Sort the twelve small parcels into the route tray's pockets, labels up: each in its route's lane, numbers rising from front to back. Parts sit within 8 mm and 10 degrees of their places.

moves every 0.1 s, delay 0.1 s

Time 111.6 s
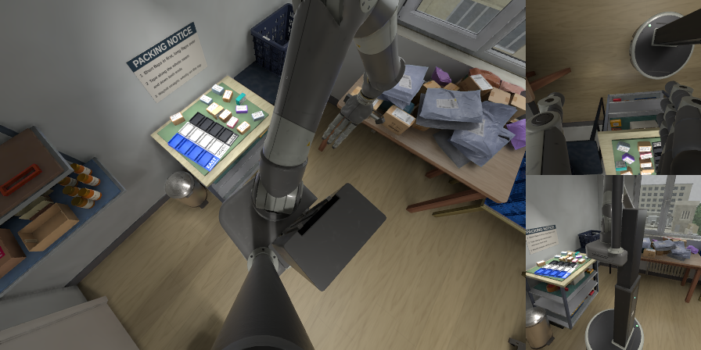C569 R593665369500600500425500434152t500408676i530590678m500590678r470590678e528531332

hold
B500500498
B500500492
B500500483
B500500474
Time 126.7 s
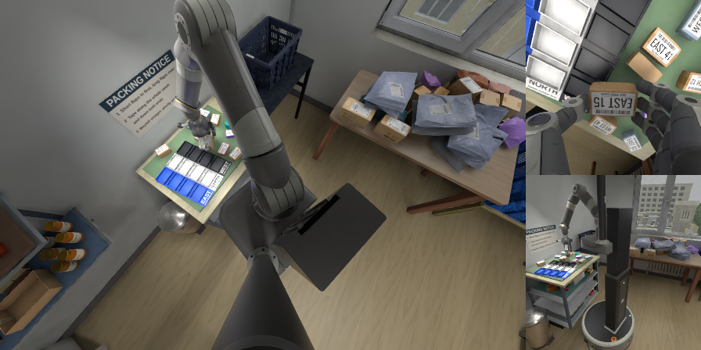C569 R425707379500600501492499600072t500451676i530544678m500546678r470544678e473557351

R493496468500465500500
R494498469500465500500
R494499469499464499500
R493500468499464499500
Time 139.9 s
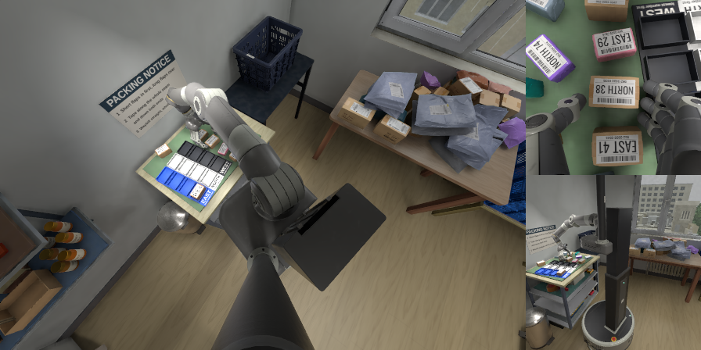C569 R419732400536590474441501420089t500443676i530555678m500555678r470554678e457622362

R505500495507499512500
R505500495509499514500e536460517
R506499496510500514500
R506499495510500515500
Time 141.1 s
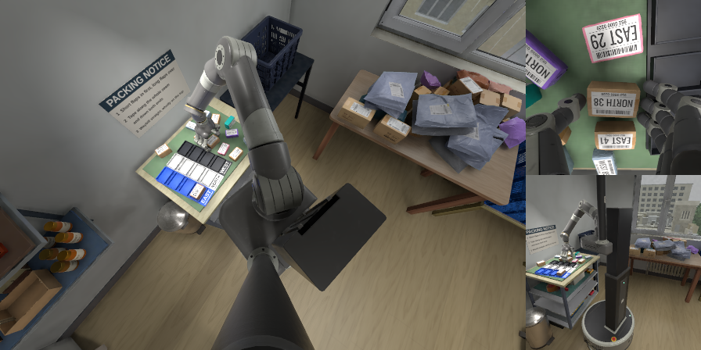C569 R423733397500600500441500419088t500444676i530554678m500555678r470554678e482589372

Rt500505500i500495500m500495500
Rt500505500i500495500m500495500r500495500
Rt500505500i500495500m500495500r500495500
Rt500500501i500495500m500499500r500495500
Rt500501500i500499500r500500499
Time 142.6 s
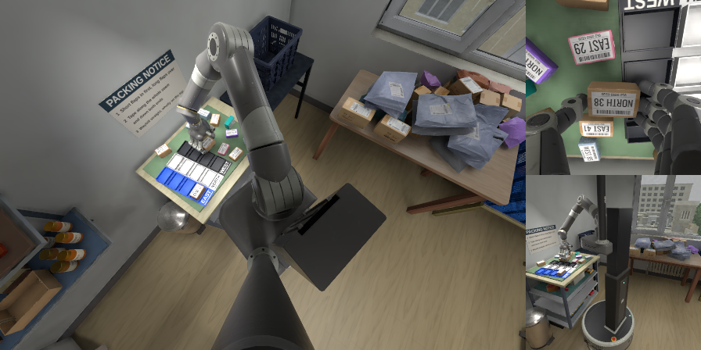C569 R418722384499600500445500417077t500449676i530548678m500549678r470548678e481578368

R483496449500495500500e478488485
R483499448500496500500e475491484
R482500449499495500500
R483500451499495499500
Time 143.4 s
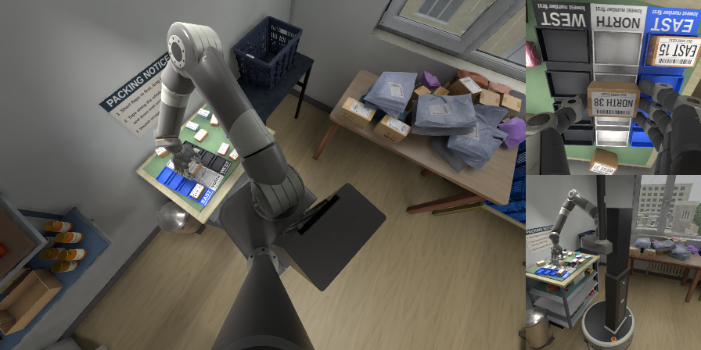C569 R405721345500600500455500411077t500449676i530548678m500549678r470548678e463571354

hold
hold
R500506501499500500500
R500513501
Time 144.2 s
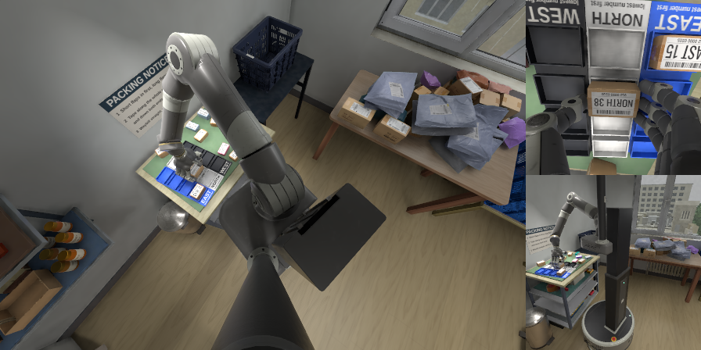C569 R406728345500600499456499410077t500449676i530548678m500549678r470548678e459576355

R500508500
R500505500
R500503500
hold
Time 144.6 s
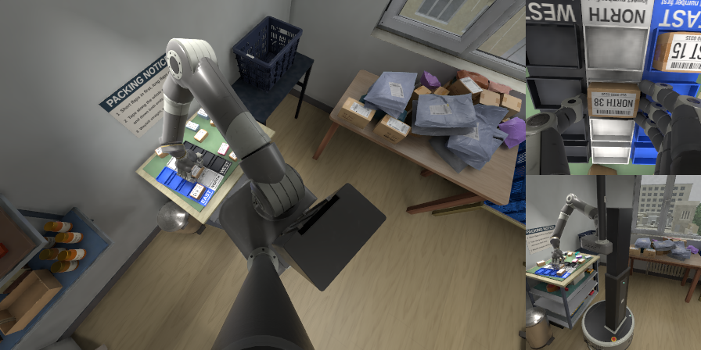C569 R406732346500600499455499411077t500449676i530548678m500549678r470548678e458579355

hold
Rt500503500i500498500m500498500r500498500
Rt500499500i500499500m500499500r500499500
Rt500498500i500502500m500502500r500502500
Rt500497500i500503500m500503500r500503500
Ri500504500m500504500r500504500
Rt500498500m500502500
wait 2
R500495500r500501500
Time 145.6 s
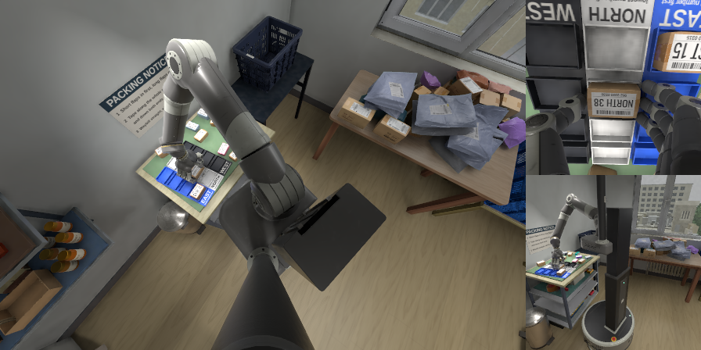C569 R406732345500600499455499411084t500446676i530552678m500553678r470552678e458579355

R500487500
R500482500
R501481500
R501486500
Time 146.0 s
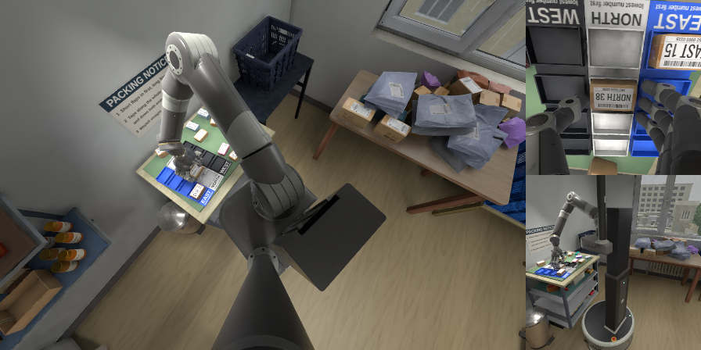C569 R406726345500600499455499411084t500445676i530552678m500553678r470552678e459575354

R500493500
hold
hold
R500500513t500504500i500496500m500496500r500496500
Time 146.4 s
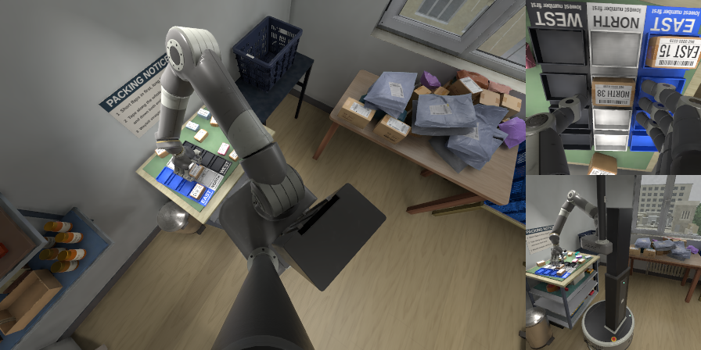C569 R406723345500600499455499411084t500445676i530552678m500553678r470552678e461572354

R500500527501499501500t500512500i500488500m500488500r500488500e511506511
R500500539502499501500m500488500e515508514
R500500547502500501500t500503500i500499500m500499500r500499500e515509514
R499500551502500502500t500502500i500498500m500498500r500498500e515510514
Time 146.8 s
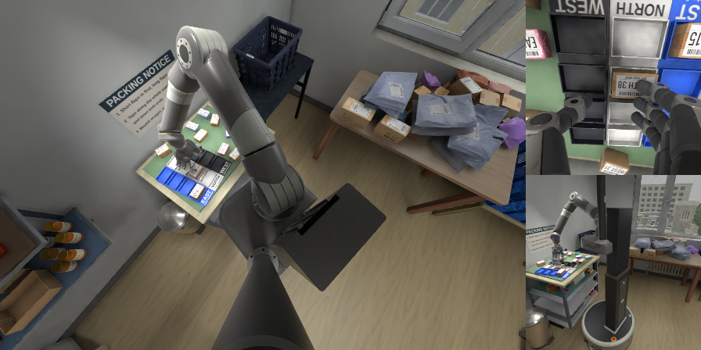C569 R405723361499600501456501410065t500455676i530543678m500543678r470543678e467576359

R499500552503499502500t500502500e515511513
R500500553503499502500t500505499i500496499m500495499r500495499
R499499553503500502500t500501500i500499500m500499500r500499500
R499500553503500502500t500504500i500498500m500498500r500498500
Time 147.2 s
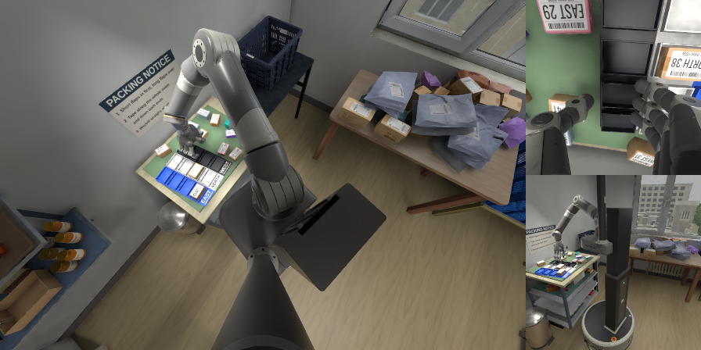C569 R405723382497600504456503410061t500457675i530541678m500541678r470541678e472580364

R500500553503499501500t500500501i500500501m500500501r500500501
R500500553503499501500t500503500i500498500m500498500r500498500
R500500553503500502500t500499500i500499500m500499500r500499500
R499500553503500502500
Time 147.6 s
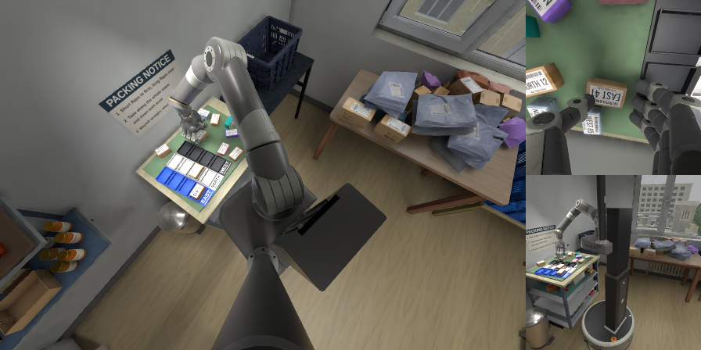C569 R405723405495600508457505410058t500458676i530540678m500540678r470540678e476588369

R499500553504499502500t500499500
R499500552504499502500
R500500552503500502500
R499502550503500502500
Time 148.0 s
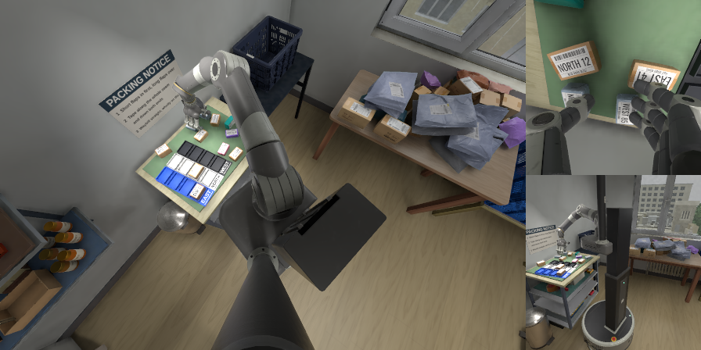C569 R404723432492599512458507410059t500458676i530540678m500540678r470540678e476602372

R499504547503500501500
R499505537503499501500
R499506527
R499505515502500501500
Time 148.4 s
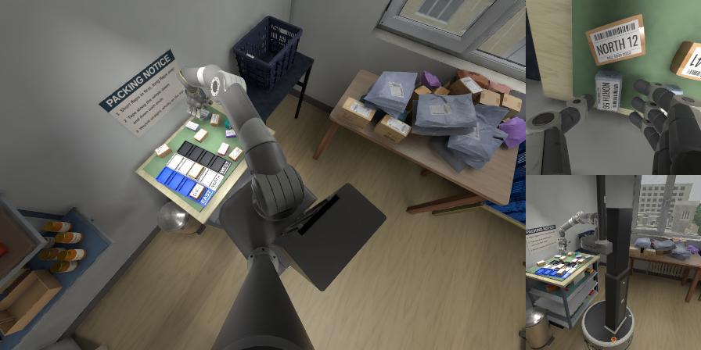C569 R404725449490598514459509409059t500458676i530540678m500540678r470540678e471618371

R499502505
hold
hold
R499507499
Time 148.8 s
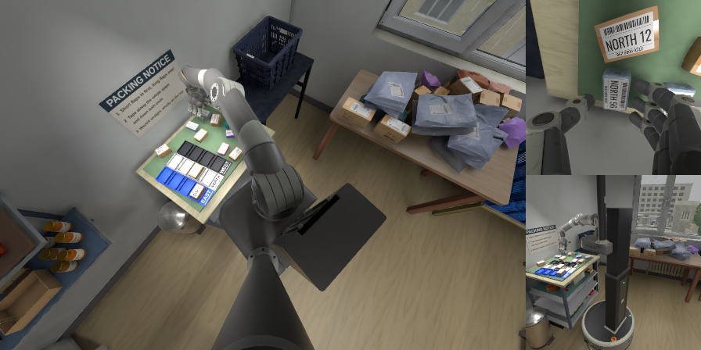C569 R404726450489598516458510410059t500458676i530540678m500540678r470540678e471620371

R499513498500500499500
R499515498
R500512500
R500510500
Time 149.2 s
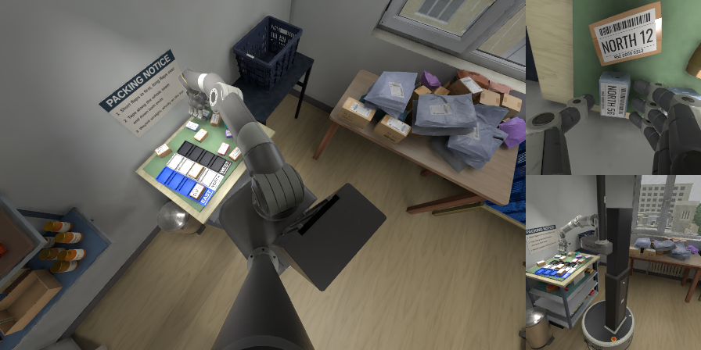C569 R404731450490598515458510410059t500458676i530540678m500540678r470540678e469624369

R499507500
hold
R500501500
hold
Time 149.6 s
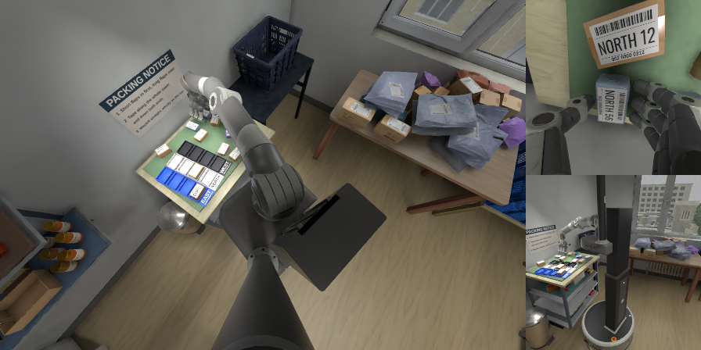C569 R403733449490598515458510410059t500458676i530540678m500540678r470540678e468627368

hold
Rt500504500i500496500m500495500r500495500
Rt500505500i500495500
Rt500505500i500495500m500495500r500495500
Rt500505500i500495500m500494500r500495500
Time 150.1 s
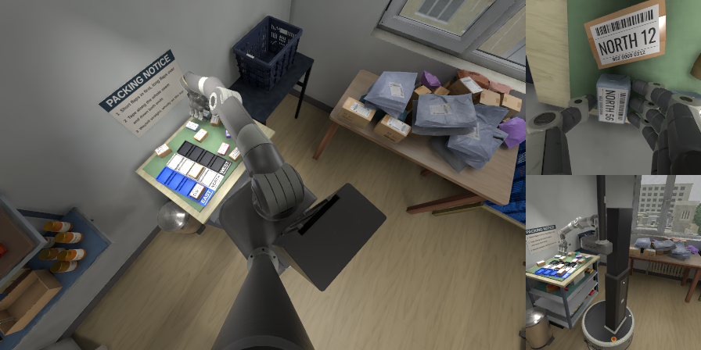C569 R403733449490598516458510410052t500461676i530537678m500536678r470536678e468627368

Rt500505500i500495500m500494500r500495500
Rt500501500i500495500m500499500r500495500
Rt500502500i500499500m500499500r500499500
Rt500505499i500499499m500498499r500499499
R500498499500501500500t500506499i500499499m500497499r500499499
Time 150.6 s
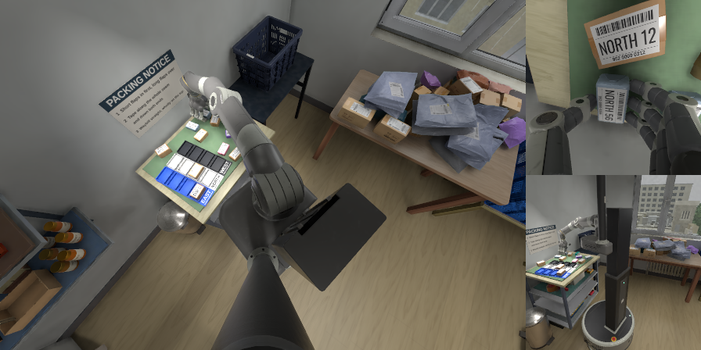C569 R403733449490598516458510410047t500462676i530533679m500533679r470532679e468627368

R500489496500502500500t500506499i500497499m500496499r500497499
R499479492499504500500
R497475480498510500500e510461507
R494477468498515500500e509456505
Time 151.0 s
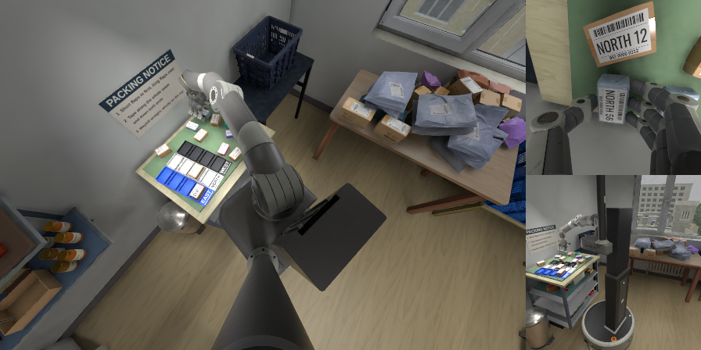C569 R403727447491598515453510412044t500464676i530533678m500532678r470532678e471615371

R493482459498519500500t500505499
R492488452497522500500
R491495448496524500500
R490498448497525500500
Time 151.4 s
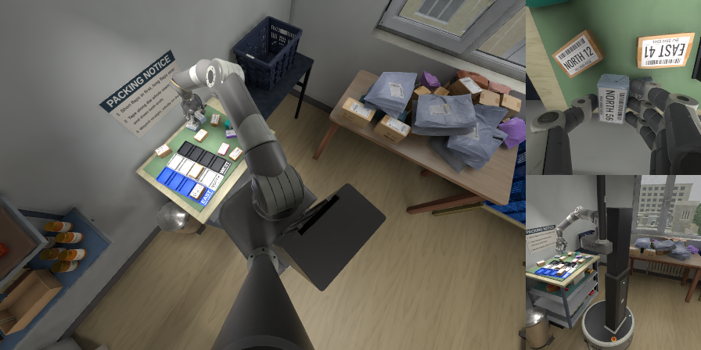C569 R400721431494599515432507427044t500465676i530532678m500532678r470532678e472601370

R491499449498525499500
R491500448498525499500
R491500448498526499500
R491500448498525499500
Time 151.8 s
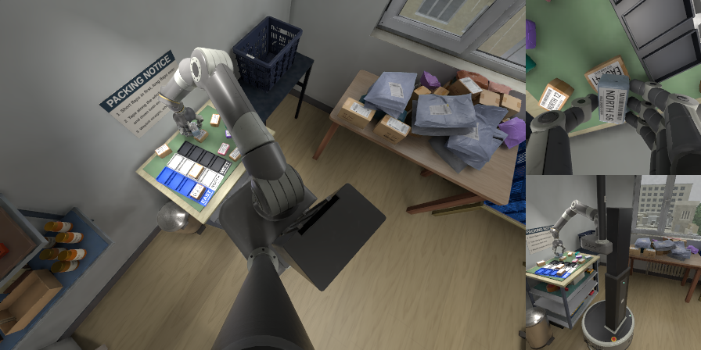C569 R397721408500599513410506457043t500465676i530532678m500532678r470532678e465590364

R491499449499525499500e481487482
R491500448499525499500
R491500448499525499500
R491500448500525499500
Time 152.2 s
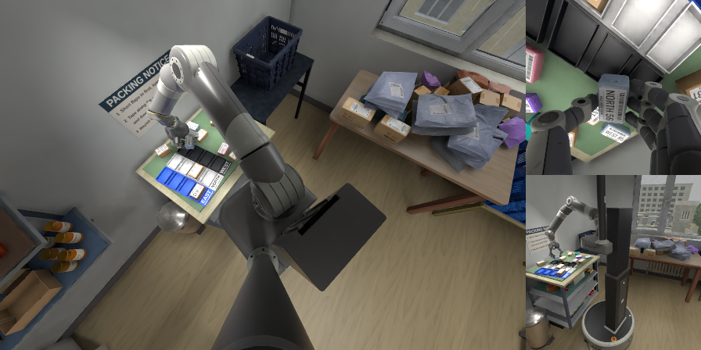C569 R393721385506599511400506494043t500465676i530532678m500532678r470532678e456582355

R492501450501525498500
R491502452501523498500
R493503460500519499500
R495505470500515499500
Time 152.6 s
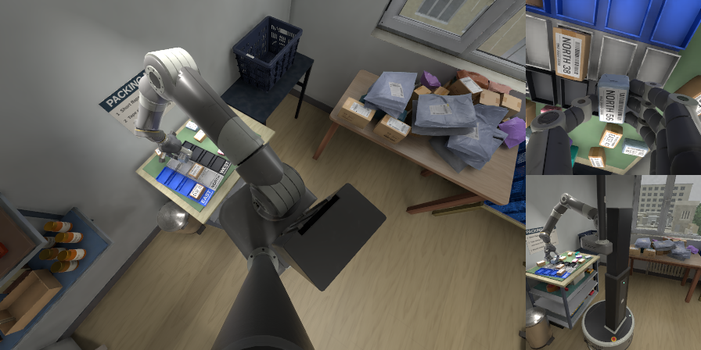C569 R389721362511599509405508531043t500465676i530532678m500532678r470532678e446579344

R497504483500509499500
hold
hold
hold
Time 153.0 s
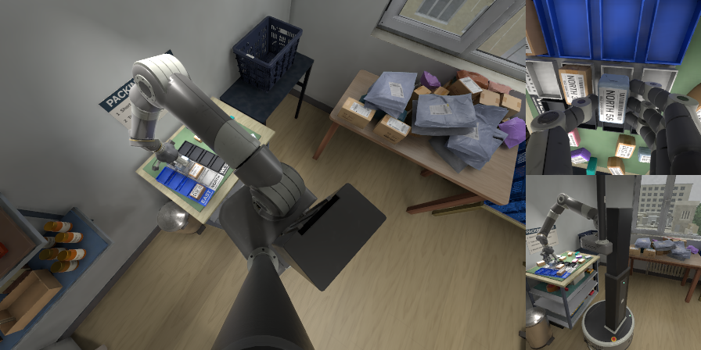C569 R388723354514599508411509545043t500465676i530532678m500532678r470532678e442579340

R500506500
R499513500
R500515500
R500513501e498511504
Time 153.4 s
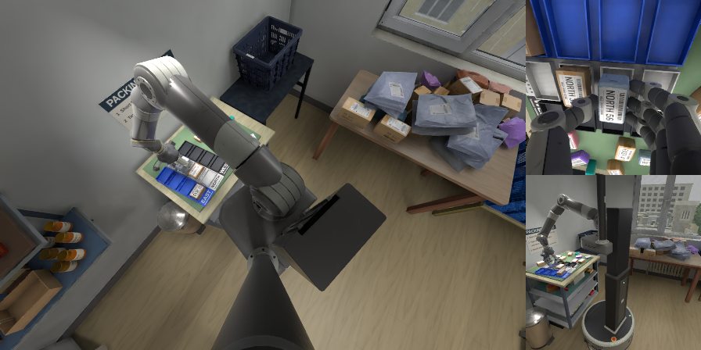C569 R388725354514599507411509544043t500465676i530532678m500532678r470532678e441581340

R500511500
R500508500
hold
hold
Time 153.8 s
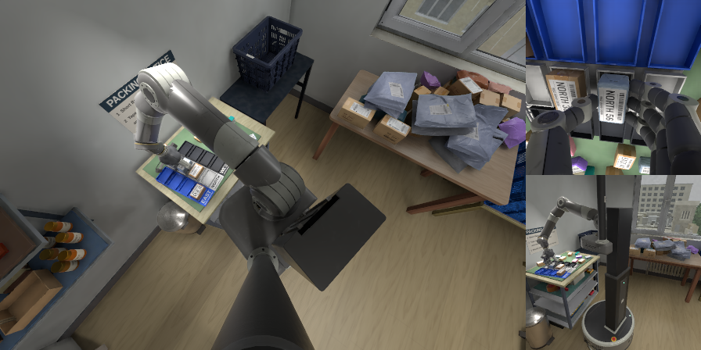C569 R387730354513599507411509545043t500465676i530531677m500531678r470532678e440586341

R500500500500500500500
hold
hold
hold
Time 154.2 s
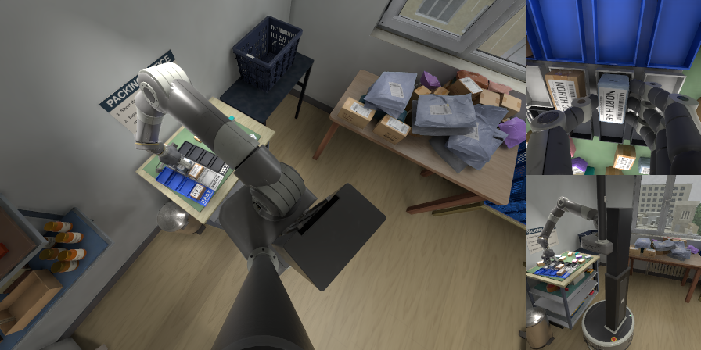C569 R387730354513599507411509545043t500465676i530532678m500531678r470531678e441585341

hold
Rt500503499m500498500
Rt500501500i500499500m500499500r500499500
Rt500499500i500501500m500501500r500501500
Rt500497500i500503500m500503500r500503500
Rt500496500i500504500m500504500r500504500
Rt500496500i500504500m500504500r500504500
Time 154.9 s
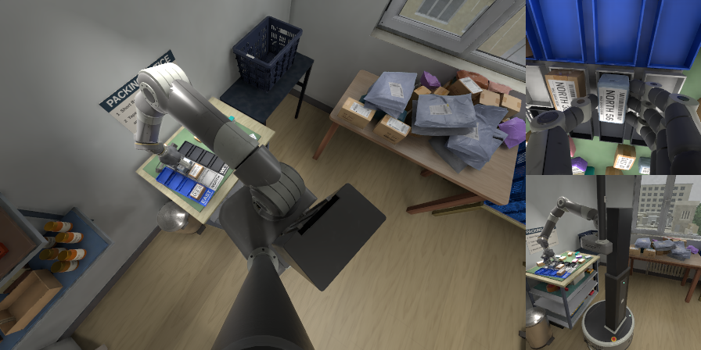C569 R387730354513599507411509545046t500464676i530533678m500533678r470533678e440585341

Rm500504500r500504500
Ri500502500
hold
hold
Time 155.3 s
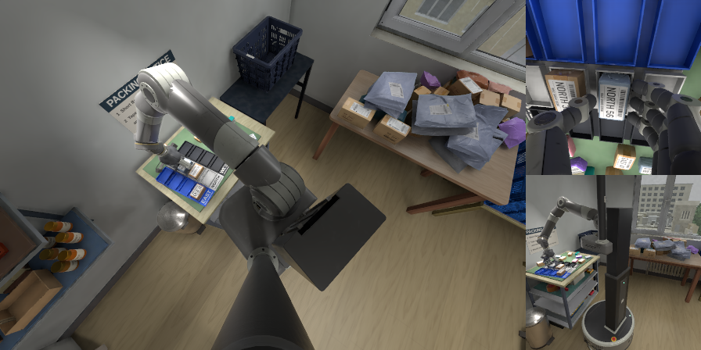C569 R387730354513599507411509545054t500460676i530537678m500538678r470537678e440585341

R502488501t500498500i500502500m500501500r500502500
R507477503500499500500i500503500m500502500
R520473511499499501500t500498500r500502500
R535477519498499502500
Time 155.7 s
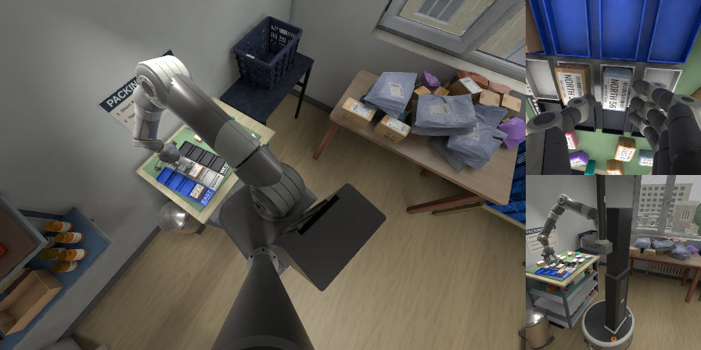C569 R390724355513599507410508544057t500459676i530539678m500539678r470539678e443581341

R545486526498498503500
R548495527498498503500
R549499527497498503500e539487524
R549499527497498503500e541490524
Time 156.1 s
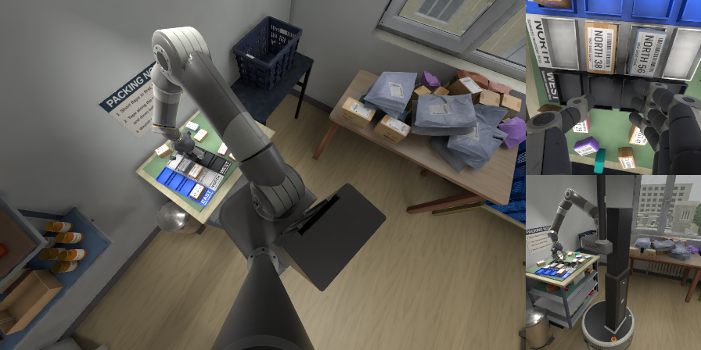C569 R412719368507600504409505541058t500458676i530540678m500540678r470540678e461568352

R550500527498498503500e541492521
R549502526498499503500
R546508525498499503500
R541515523498498503500
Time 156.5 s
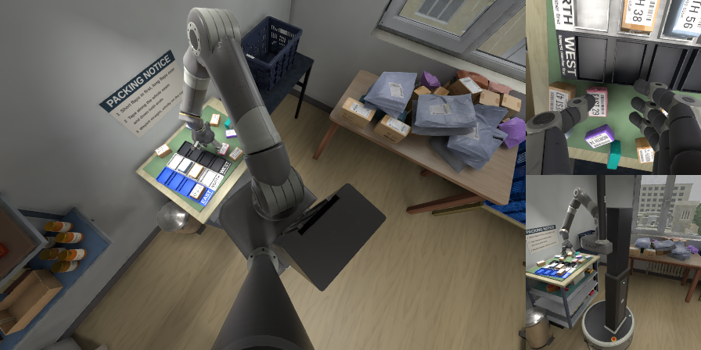C569 R430719378503600502408502538058t500458676i530540678m500540678r470540678e475566358

R528521516
R514522508
R504514502500500500500
hold
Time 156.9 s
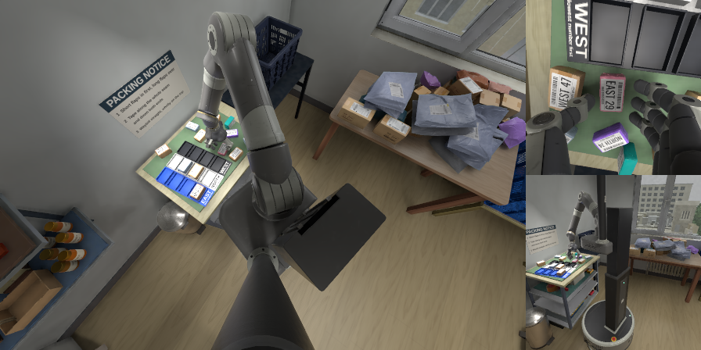C569 R441728384500600500407500537058t500458676i530540678m500540678r470540678e483571365

hold
hold
R500506500
R500512500
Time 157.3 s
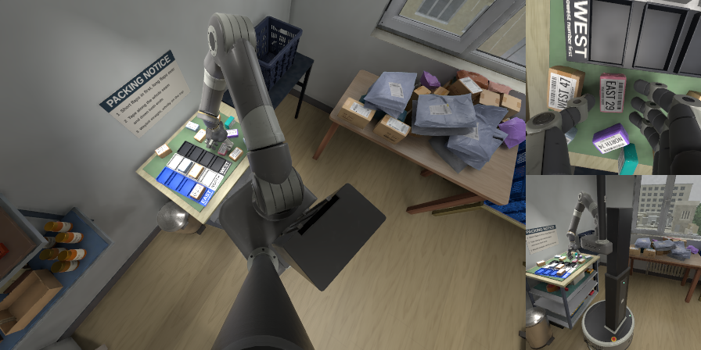C569 R441729384500600500407500537058t500458676i530540678m500540678r470540678e483572366

R500514500
R500513500
R500510500
R500506501
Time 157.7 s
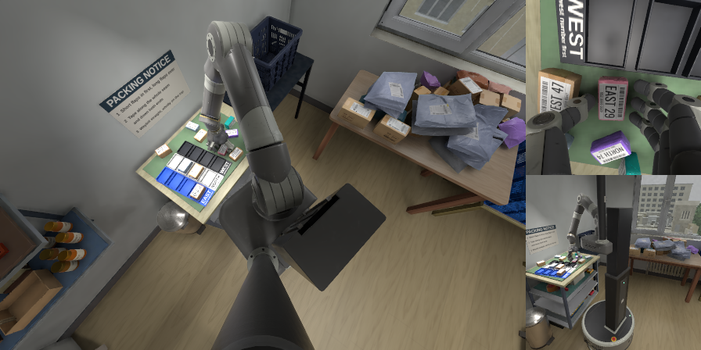C569 R441735384500600500407500537058t500458676i530540678m500540678r470540678e481576367

R500503500
hold
hold
hold
Rt500505500i500495500m500495500r500495500
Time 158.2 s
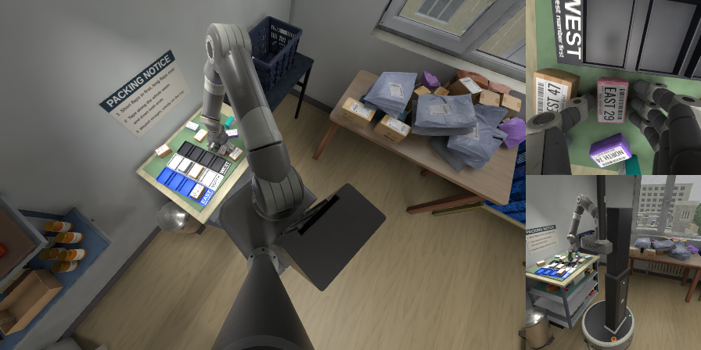C569 R441736384500600500407500537058t500458676i530540678m500540678r470540678e480577367

hold
Rt500505500m500495500r500495500
Rt500505500i500495500m500495500r500495500
Rt500505500i500495500m500495500r500495500
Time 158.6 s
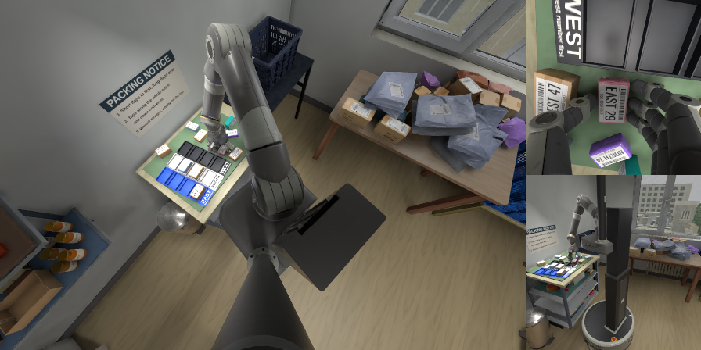C569 R441736384500600500407500537049t500463676i530536678m500535678r470535678e480577367

Rt500501500i500495500m500495500r500495500
Rt500501500i500501500m500499500r500499500
Rt500505499i500500499m500499500
Rt500507498m500499499r500499499
Ri500497500m500497499r500498499
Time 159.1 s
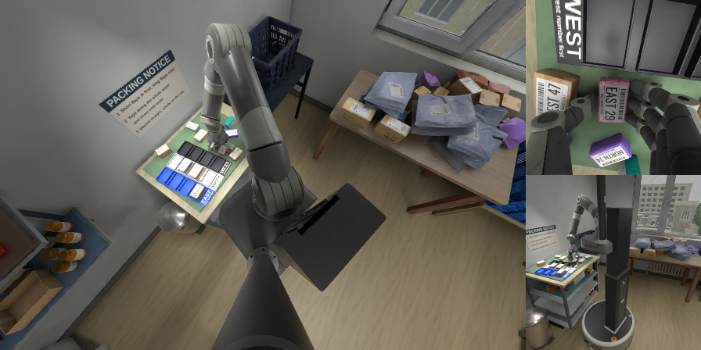C569 R441736384500600500407500537045t500464676i530533678m500532679r470532678e480577367

R500494499t500505499r500497499
R498484497m500496499
R493474492
R487469483500501500500
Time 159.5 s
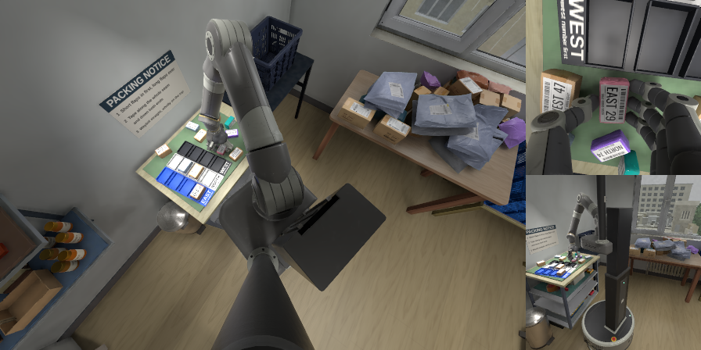C569 R439729382500600500407500537042t500466676i530532678m500532678r470532678e481572364

R480473473e492477484
R473480466500501500500
R471488463500502500500
R469494461
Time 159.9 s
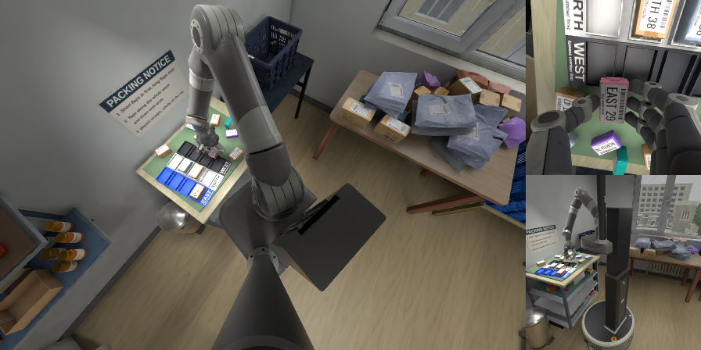C569 R429720368500600501408499539042t500466676i530532678m500532678r470532678e474563356

R470498460499501500500
R470500461499501500500
R470500461500502500500
R469500460e473502480
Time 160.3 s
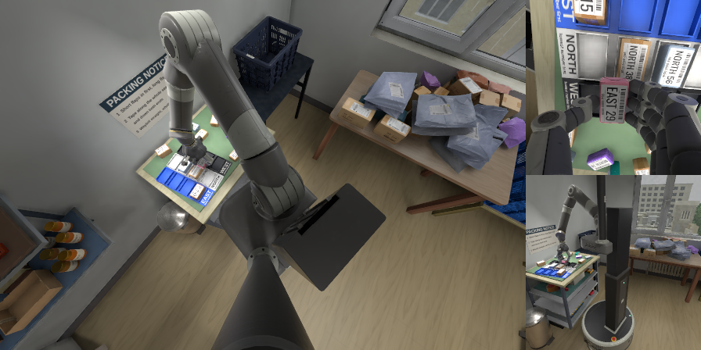C569 R416720351500600500409500541042t500466676i530532678m500531678r470532678e460562346

R469500460500501500500e476503481
R470501461
R471502462499501500500
R472503463499502500500
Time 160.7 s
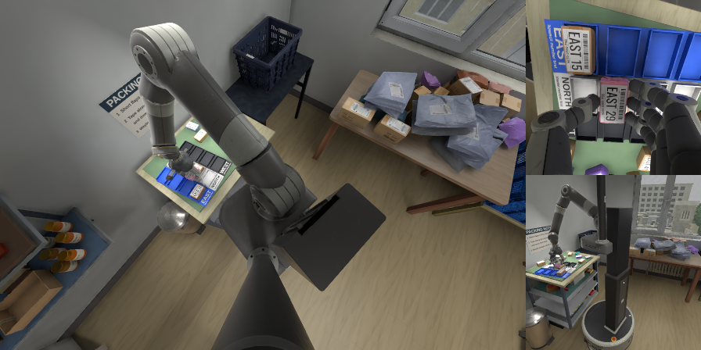C569 R404720335500600500409500542042t500466676i530532678m500531678r470531678e452563340

R476506470
R483509478
R490508487
hold
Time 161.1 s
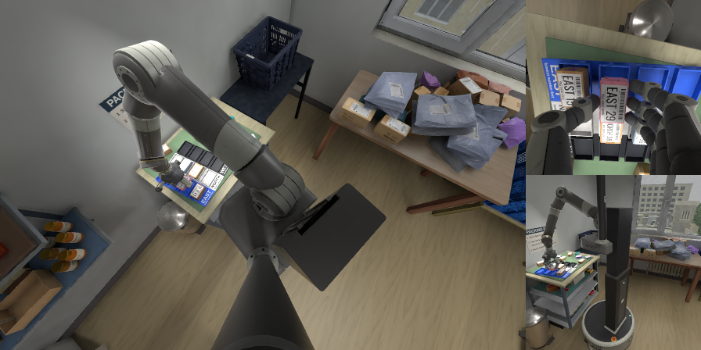C569 R395723323501600500410501544042t500466676i530532678m500531678r470531678e443567332

R500500500
hold
hold
R500507500500500501500
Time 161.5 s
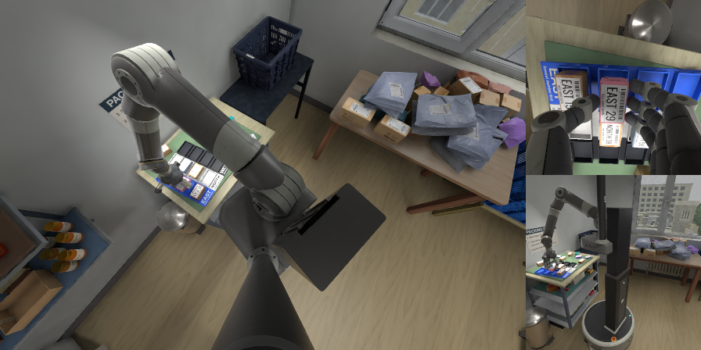C569 R394723323500600499410500544042t500466676i530532678m500531678r470531678e442568331

R501515500
R501518500500500501500i500497499
R500516500
R501512500
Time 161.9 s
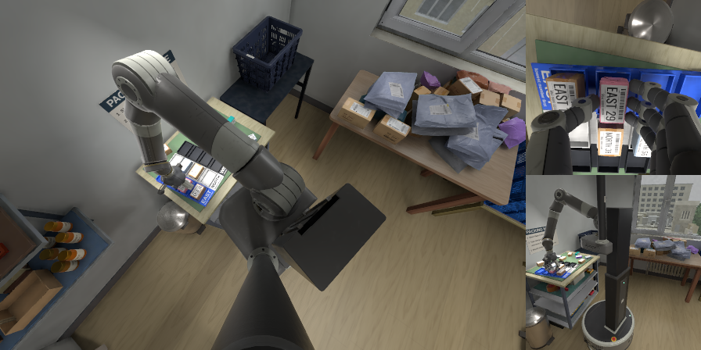C569 R394730323499600499410499544042t500466676i530531678m500531678r470531678e440572331

R500508500
hold
R500501500
hold
hold
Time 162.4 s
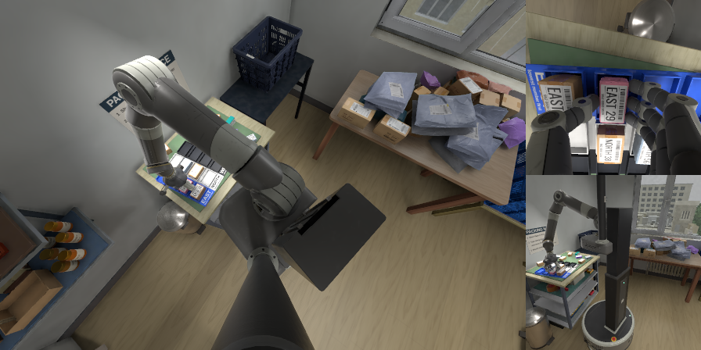C569 R394732323499600499410499544042t500466676i530531678m500531678r470531678e438574331

R500500500
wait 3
Rt500502500i500499500m500499500r500499500
Rt500501500i500499500m500499500r500499500
Rt500499500i500501500m500501500r500501500
Rt500497500i500503500m500503500r500503500
Rt500496500i500504500m500504500r500504500
Rt500495500i500504500m500504500r500505500
Rt500495500r500503500
Rt500496500
